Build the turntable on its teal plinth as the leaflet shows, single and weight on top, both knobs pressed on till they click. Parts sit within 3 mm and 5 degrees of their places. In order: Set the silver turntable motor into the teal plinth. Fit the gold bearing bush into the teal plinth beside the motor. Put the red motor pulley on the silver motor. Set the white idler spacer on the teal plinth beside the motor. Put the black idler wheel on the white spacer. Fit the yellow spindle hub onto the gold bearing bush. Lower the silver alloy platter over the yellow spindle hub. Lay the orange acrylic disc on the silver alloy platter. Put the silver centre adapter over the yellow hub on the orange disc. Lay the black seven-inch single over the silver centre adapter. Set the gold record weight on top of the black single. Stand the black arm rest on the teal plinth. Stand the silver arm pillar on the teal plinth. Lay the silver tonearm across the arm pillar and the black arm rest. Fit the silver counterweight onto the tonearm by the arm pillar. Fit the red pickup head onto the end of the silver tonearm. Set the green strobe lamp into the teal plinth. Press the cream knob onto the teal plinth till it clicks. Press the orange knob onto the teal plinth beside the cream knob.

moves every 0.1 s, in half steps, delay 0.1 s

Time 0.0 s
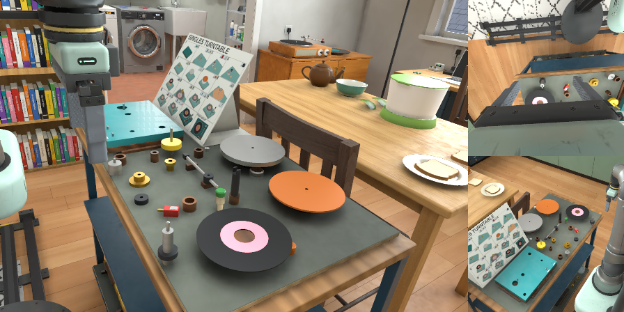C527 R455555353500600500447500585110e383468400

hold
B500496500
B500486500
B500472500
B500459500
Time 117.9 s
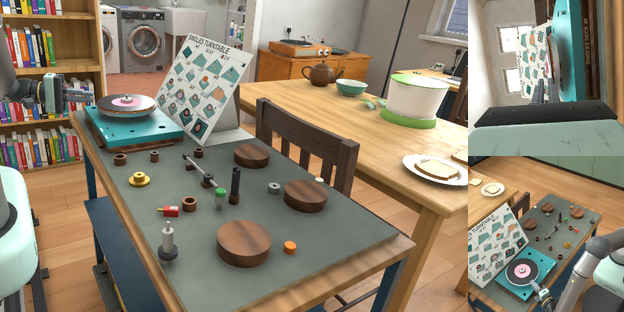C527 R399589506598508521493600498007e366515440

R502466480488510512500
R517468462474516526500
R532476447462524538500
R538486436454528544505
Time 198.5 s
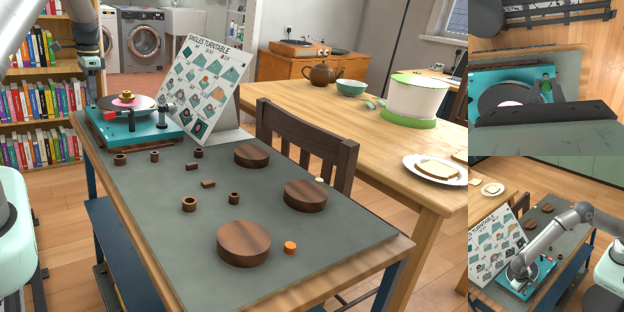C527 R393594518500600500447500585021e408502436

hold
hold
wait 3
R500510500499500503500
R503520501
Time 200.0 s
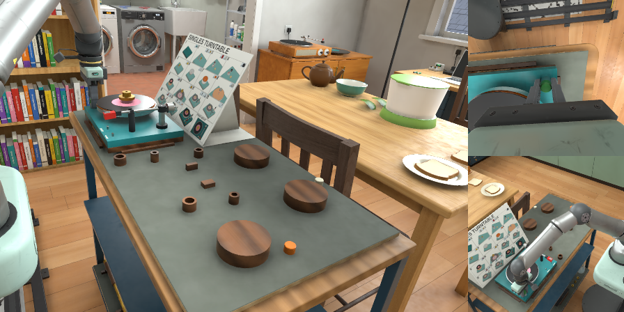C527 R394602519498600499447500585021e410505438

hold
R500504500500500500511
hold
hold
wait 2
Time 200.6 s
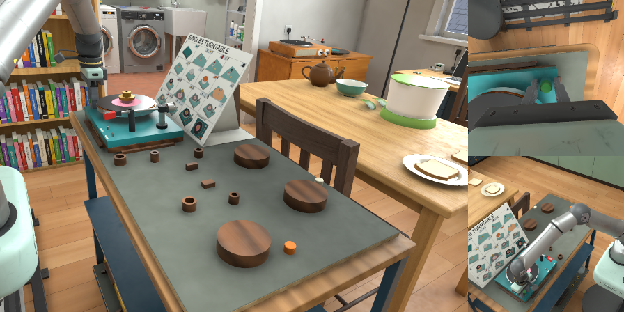C527 R394602519498600499447500585032e410506438

hold
R500482500
R500462500
R502444499
R510438498
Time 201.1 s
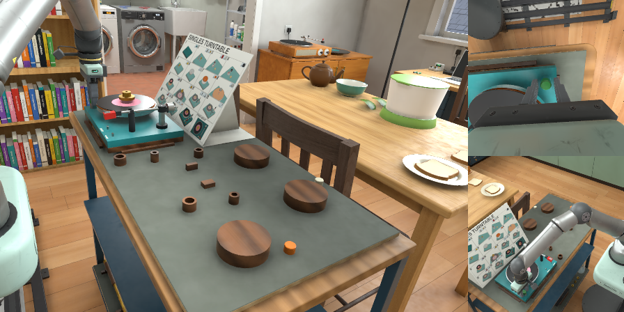C527 R394597518498600499447500585032e410503436

R542442482501504497500
R577450462502510495500
R601456452502514495500
R609464449501514493500
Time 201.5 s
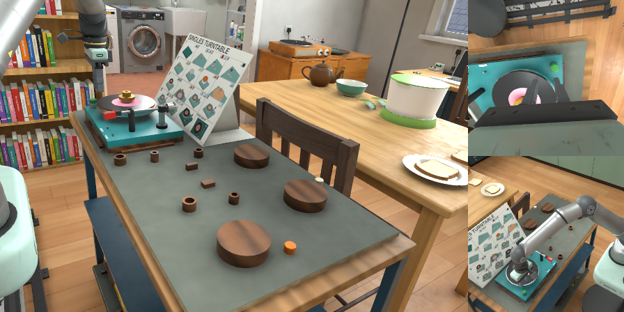C527 R403586514500600500450500587032e412496430

R614472447501512493500
R615478444502510495500
R617486443502510495500
R617492443502510495500
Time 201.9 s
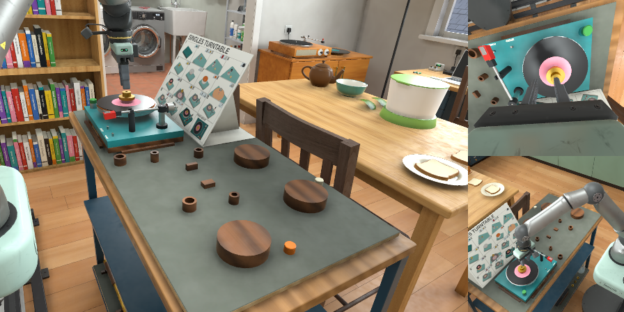C527 R431579501505600502460500591032e420486415

R617496443502508495500
R619498442500508496503e538492462
R618500445500508496500
R618500445500508496500
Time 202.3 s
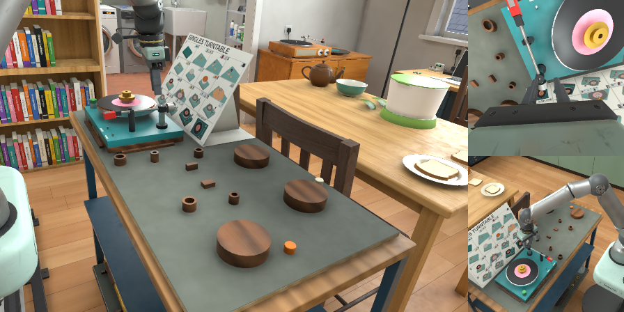C527 R454578490509600503465500594035e426484408

R615500444500508496500
R615500444503508497500
R617500443502508495500
R619500442500508496500
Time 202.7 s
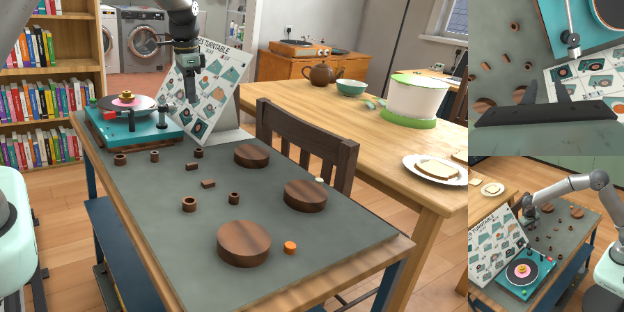C527 R480578478511599504471500596035e434484402

R617500443500508496500
R619500442502510495500
R617500443502508495500
R617504443500508496500
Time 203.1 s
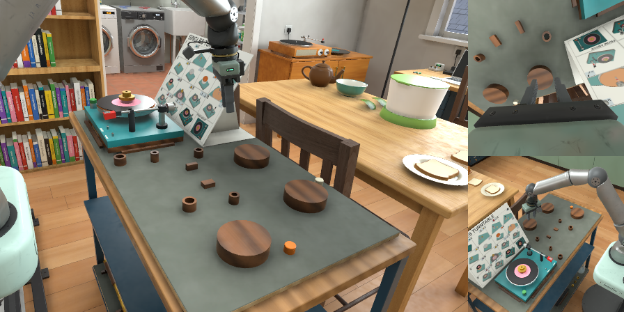C527 R506578465515599504477500597035e443487399

R615514444500510496500
R613526445501510493503
R610542446501510493500
R605556451501512493500e562558493
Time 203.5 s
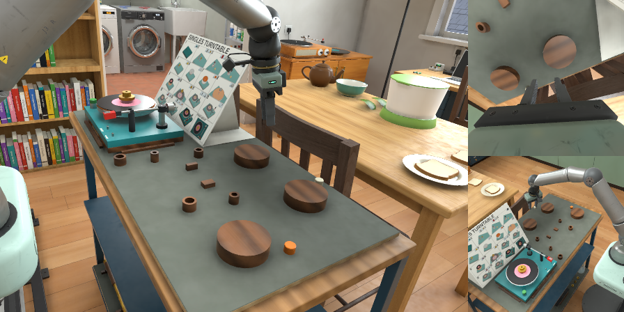C527 R532581453519598503484500599037e454495396

R598568454501512493500
R588572458501510493500
R571564467499508494500
R552550475499508494500
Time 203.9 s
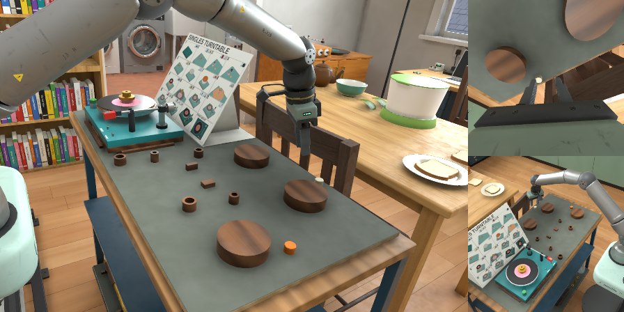C527 R555597441523597502493500600038e469512395

R532530484
R518516492501502497500
R507508497
hold
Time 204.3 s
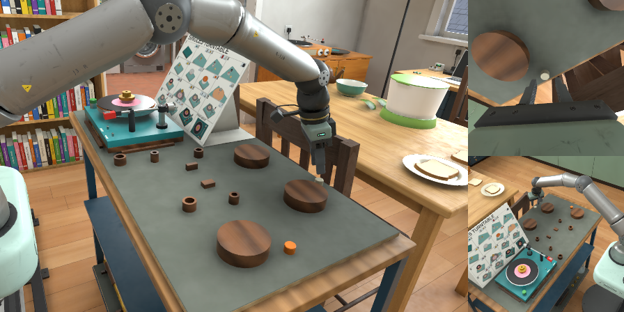C527 R562603438526597501496500600038e472516395

hold
hold
hold
R504516500
R510532498
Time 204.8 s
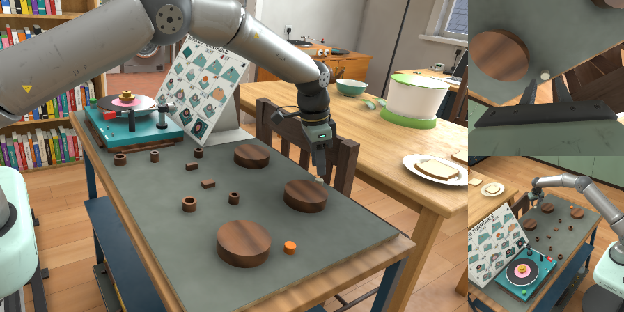C527 R562603438526597501496500600038e473517396

R512540497
R511534500
R505522502
hold
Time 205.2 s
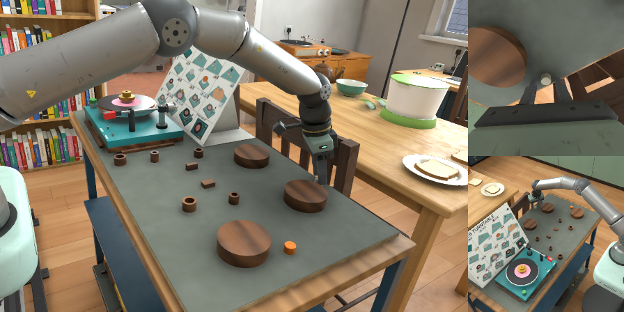C527 R564611438526597501496500600038e475522396

hold
R500500500500500500462
hold
hold
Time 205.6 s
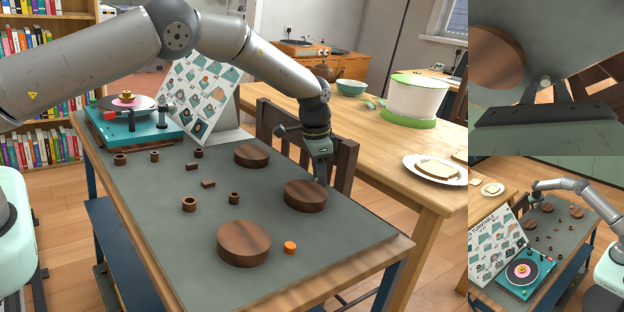C527 R564611438526597501496500600036e475522396

hold
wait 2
R500482500
R500460500
R494430501
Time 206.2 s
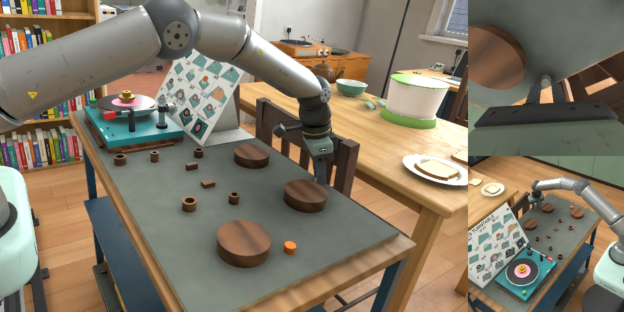C527 R564609438526597501496500600021e474520396

R482410503
R445412515500502500500
R409432526498504501500
R385458532498504501500
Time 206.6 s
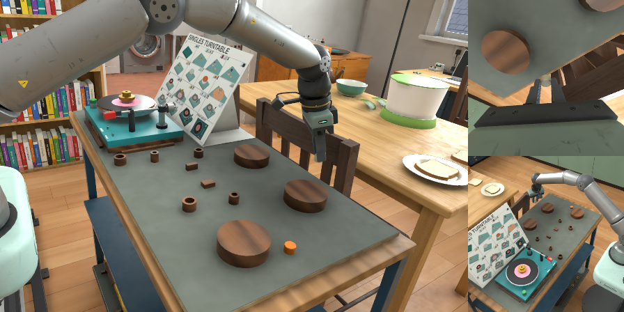C527 R556591440526596501497500600021e464504395

R377480533501504502500
R373490533501506502500e427436503
R373490535e430444504
R373490535498504501500e429452507
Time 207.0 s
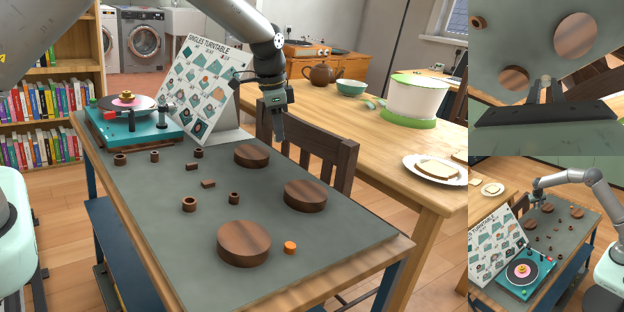C527 R528586447526597500501500600021e447489396

R372492536498506501500
R372492536
R373490535501504502500
R373490535501504502500
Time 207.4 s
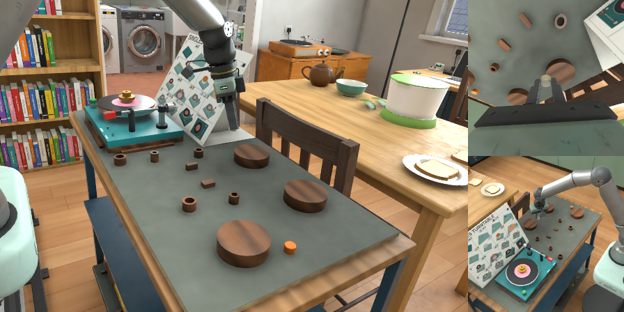C527 R500584455526596499504500600021e431480397

R372490536498504501500
R372490536498504501500
R373490535501506502500
R373490535
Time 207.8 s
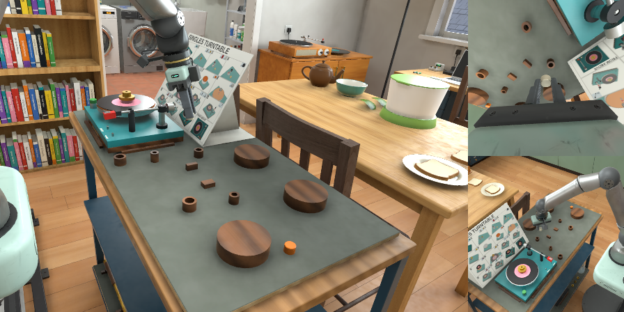C527 R472582463526597498507500600021e418476397

R373492535498504501500
R373490535500504500500
R373490535500504500500
R373490533500504500500
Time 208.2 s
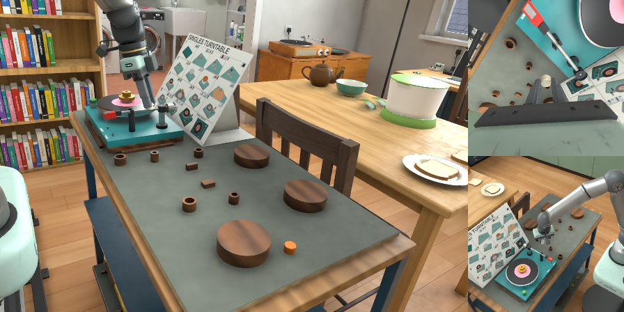C527 R444580470526596497511500599021e408474398

R380498534501504502500
R409530526501504502500
R444564516
R475574507
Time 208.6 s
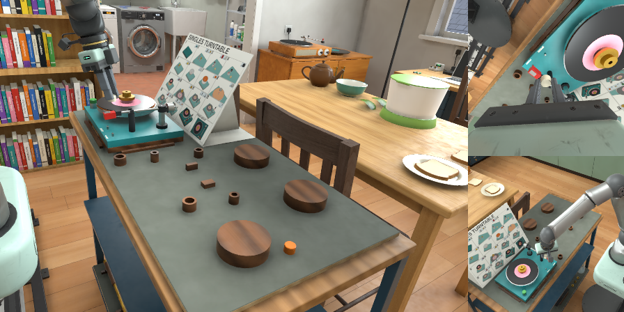C527 R422581476526597497514500599021e404475402

R492564501
R500546500
R500528500500500500500
R502512499
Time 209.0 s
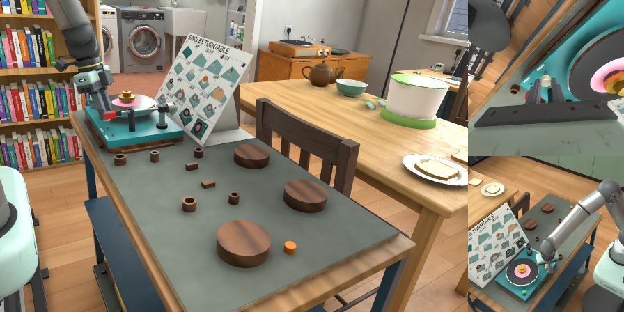C527 R419595477526597497514500599021e404479410

hold
hold
hold
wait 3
R500508500
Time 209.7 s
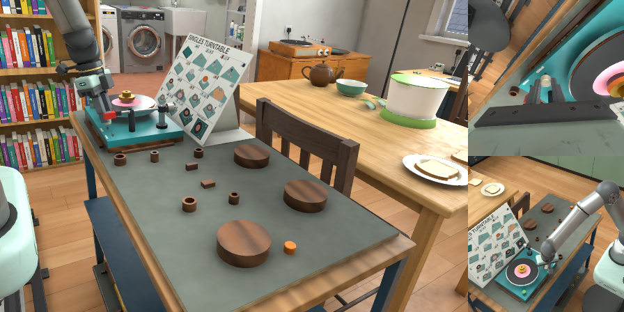C527 R419597477526597496514500599021e404480411

R500516500
R500518500
R500516500
hold
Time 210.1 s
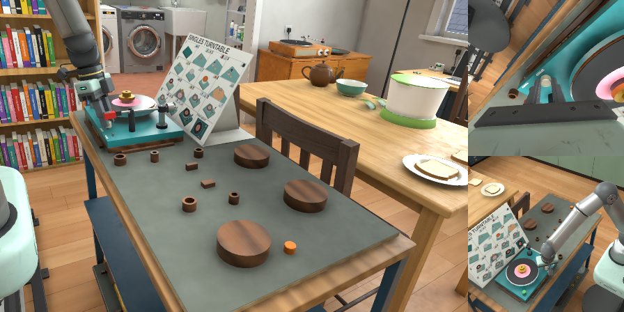C527 R419600477526597496514500599021e404481413

Re507502501
hold
hold
R498508501
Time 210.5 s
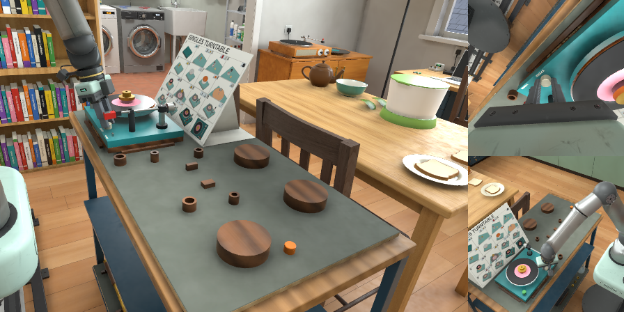C527 R419600477526597496514500599021e405481413

R500514500
R500518500
R498520501
R498522501
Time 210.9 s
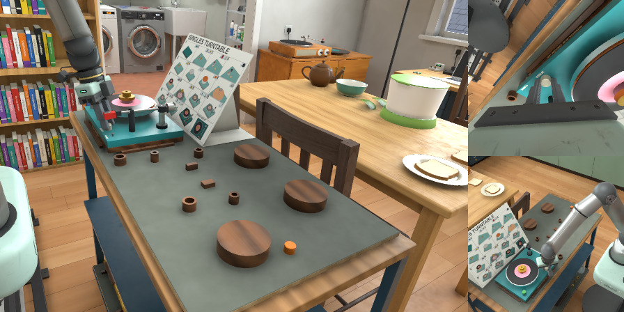C527 R419601477526596497514500599021e405482414

hold
hold
R500516500
R500508500
R498502501
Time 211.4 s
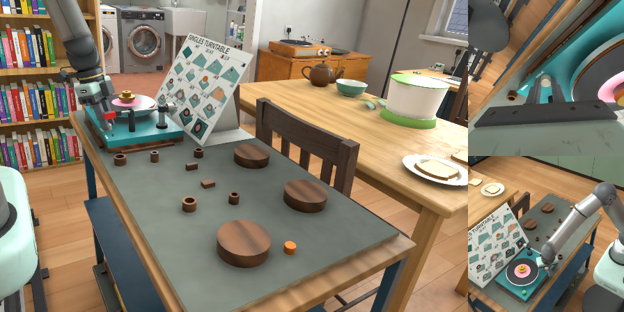C527 R419601477526596496514500599021e405482414

R498496501
R498494501
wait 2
R498494501500500500511
hold
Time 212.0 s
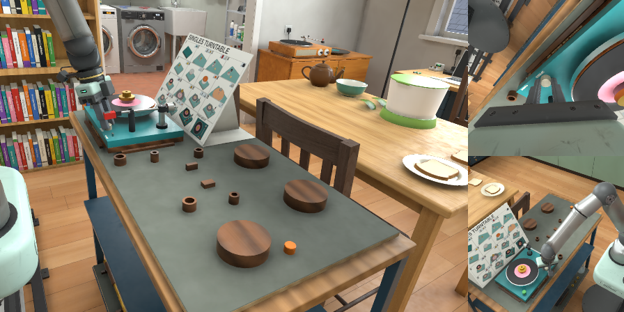C527 R419601477526597496514500599021e405482414

hold
hold
hold
hold
R496484500
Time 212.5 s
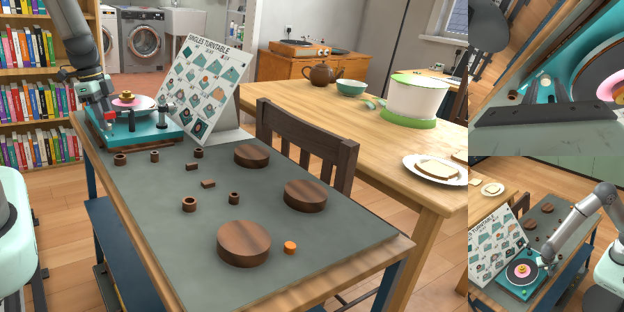C527 R419600477526597497514500599032e405481413

R492466501
R490448502
R494438501
R498430496
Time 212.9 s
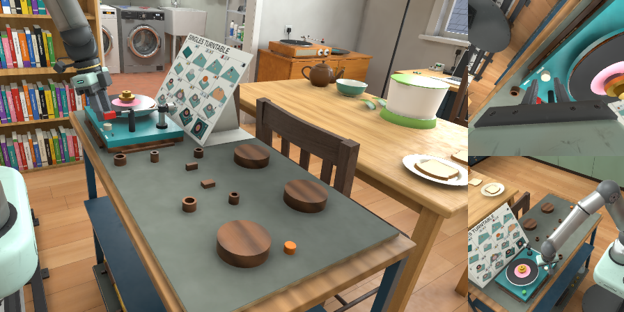C527 R417594477526597497514500599032e404479410

R509432490
R540456466499496503500
R572484439500494504500
R591502422501492506500
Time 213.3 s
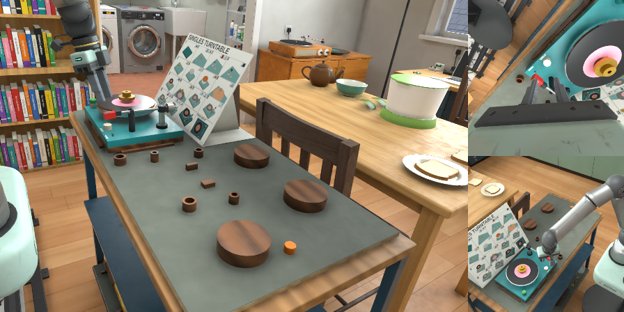C527 R423580472525597497512500599032e404473396

R594508416501492506500
R596508413499492507500
R596508413499492507503
R596510415501492506500
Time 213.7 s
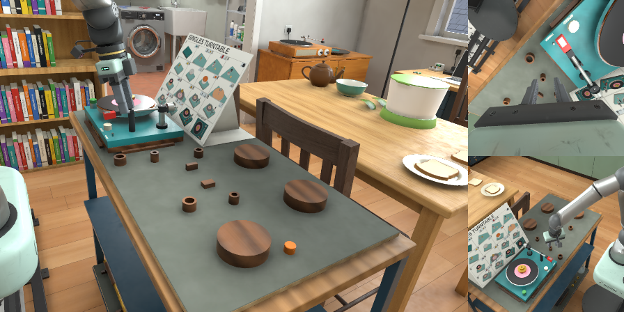C527 R444581453520598499506500600032e407470385

R596510415500492504500
R596510415500492504500
R596510415501492506500
R596508415499492507500
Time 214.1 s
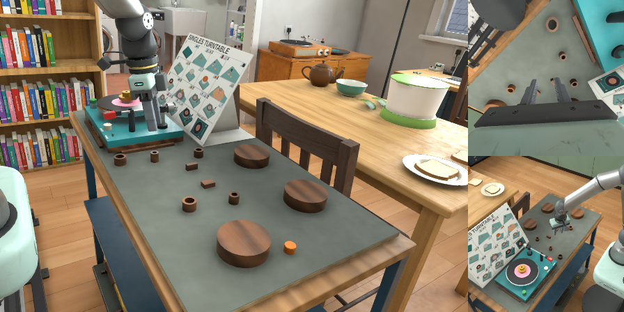C527 R465584435515599500500500600035e412469380

R596508415498492505500
R596510415500492504500
R596510413500492504500
R596510413498490505500
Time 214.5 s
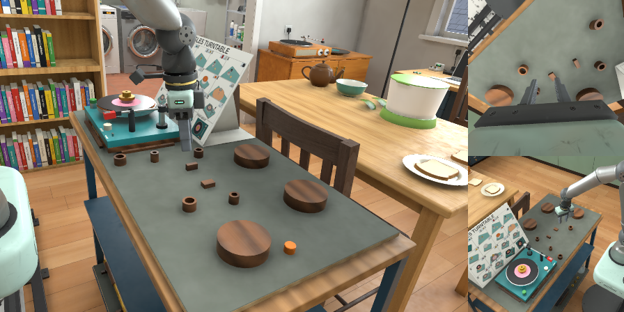C527 R484586418511599501494500600035e419471378

R596510415498490505500
R596510415498492505500
R596508415500492504500
R596508415501492506500
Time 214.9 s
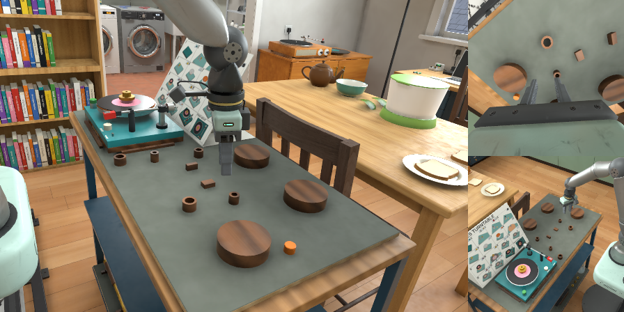C527 R505588399506600500487500599035e433475376

R596512415499492507503
R590524420498492505500e577544471
R580536428499494503500
R557550450499496503500
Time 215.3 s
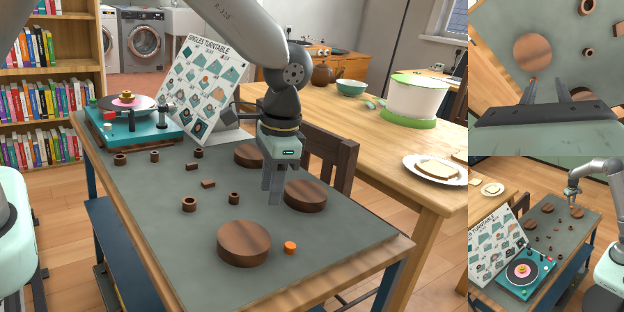C527 R528592379501600500481500598038e454486369

R528558475
R509546492
R503526497
R500510500
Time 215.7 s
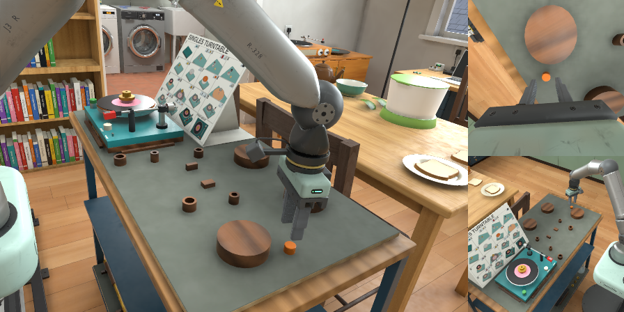C527 R534602373499600500479500598038e461492368

hold
hold
hold
hold
R501518502
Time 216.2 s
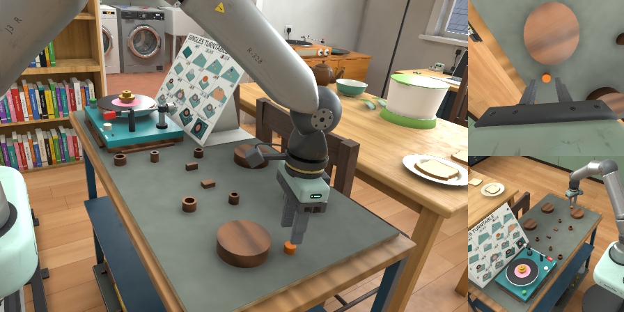C527 R534603373500600500479500598038e461492369

R502534504
R502542504
R501536502
R500522500
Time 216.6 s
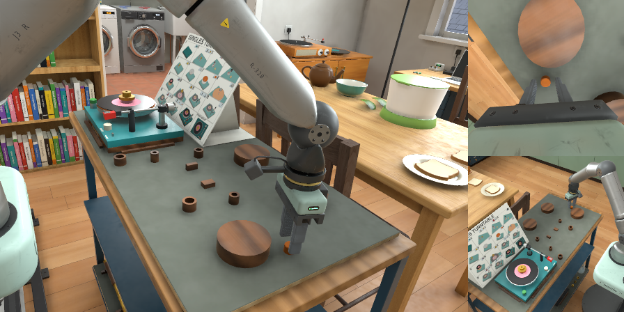C527 R535611374500600500479500598038e464496369

hold
hold
R500500500500500500462
hold
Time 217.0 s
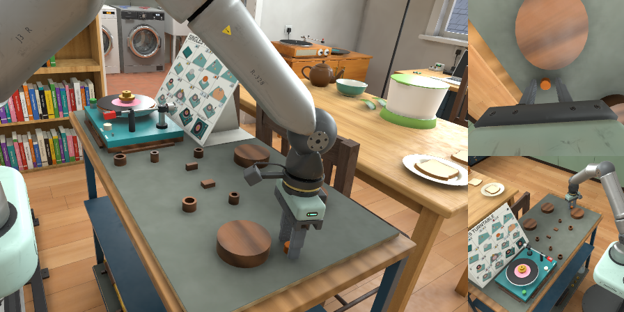C527 R535612374500600500479500598026e464496369

hold
hold
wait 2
R498480501500498500500
R493458505500494500500
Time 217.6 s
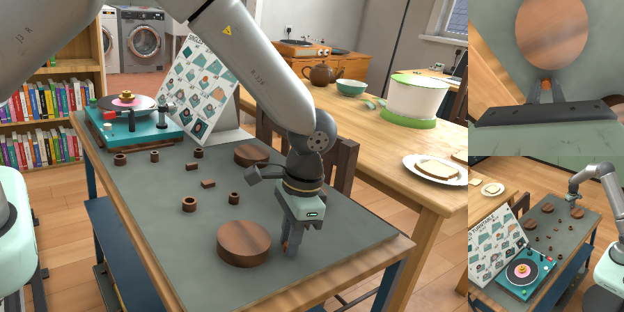C527 R535612374500600500479500598021e465496369

R477432518500480500500
R460414533500466500500
R440408548500456500500
R425416563501450502500
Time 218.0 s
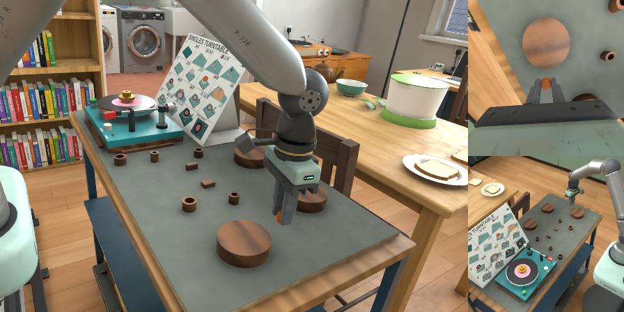C527 R526593380501600500457500590021e451484369

R409440576499450503500
R398462583498452501500
R395478584500454500500
R394484587501456502500
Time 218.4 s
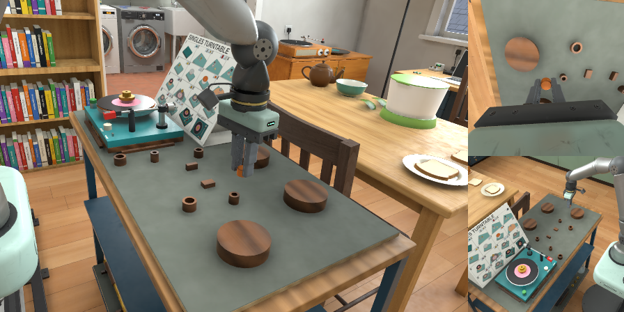C527 R505583398501600500427501568021e434475371

R394488587501456502500
R394488587501456502500
R396488586501458502500
R396488586501458502500
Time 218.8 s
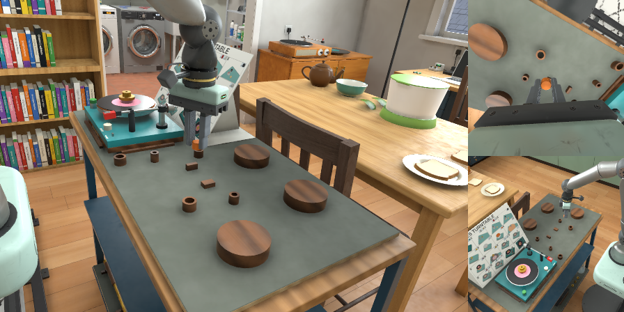C527 R481580417500600500409500541021e421470374

R394488587500456500500
R394486587500456500500
R394486587501458502500
R394488587501458502500
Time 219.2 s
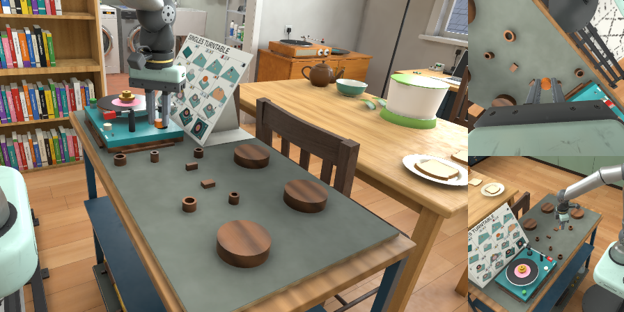C527 R458577436501600500400501509021e412469376

R394490587500456500500
R396494586500452500500
R400512582501444502500
R410532574501438502500
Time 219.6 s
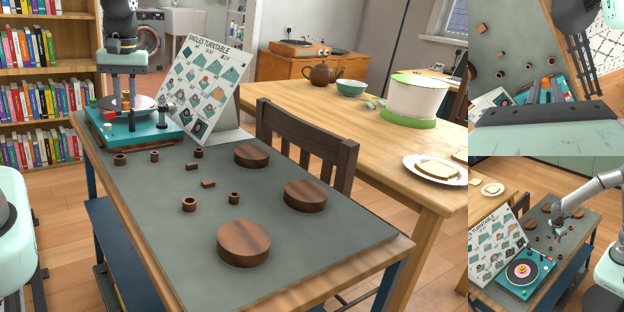C527 R435577455501600500404501471021e412470382

R436554554501452502500
R465570530500470500500
R488572514500486500500
R499564509
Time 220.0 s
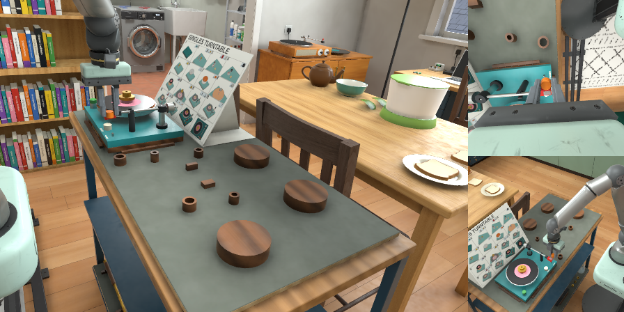C527 R425591463500600499415500447021e419475394

R502544510
R503524512
R503508507
hold
